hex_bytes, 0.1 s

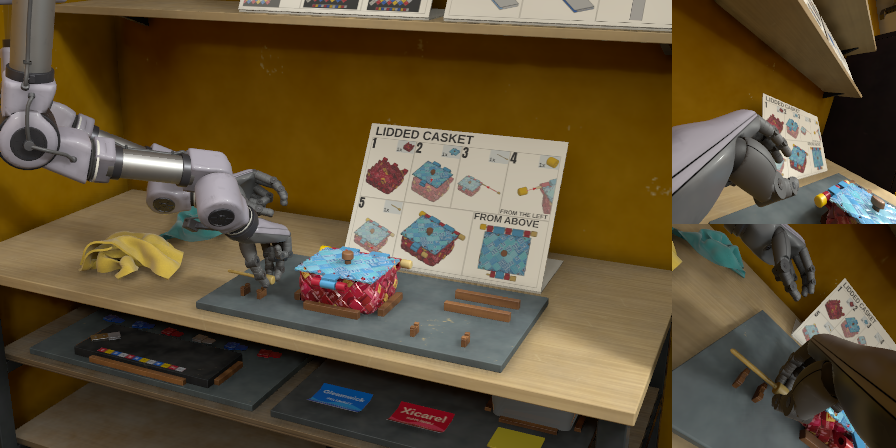R -128 626 1563, 18 98 6, 44 -14 89, 11, tips 15 34 124, 22 60 125, 5 60 125, -12 41 58, -27 38 54. L -124 538 1730, 80 39 -45, -59 43 -68, 28, tips 15 -25 124, 22 -68 125, 5 -68 125, -11 -40 66, -27 -38 59. Base. Camera 1484, 0 32 95, 100 1 0

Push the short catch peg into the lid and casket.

7FB8027E4800800800FFF8008008008008008008008008007FE80C7F37FF8047EF800800800800800800B64800800800800800800800800800800800800800800800800800800
